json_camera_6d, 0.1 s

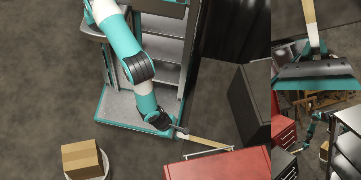R 171 191 1618, 49 48 73, -29 88 -39, 23. Camera 1590, -5 -41 -91
{"arm": {"position": [0.171, 0.191, 1.618], "rotation": [0.824, 0.024, -0.566, -0.291, 0.876, -0.385], "gripper": 0.023}}

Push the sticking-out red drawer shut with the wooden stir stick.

{"arm": {"position": [0.179, 0.208, 1.636], "rotation": [0.834, -0.010, -0.551, -0.249, 0.885, -0.393], "gripper": 0.000}}
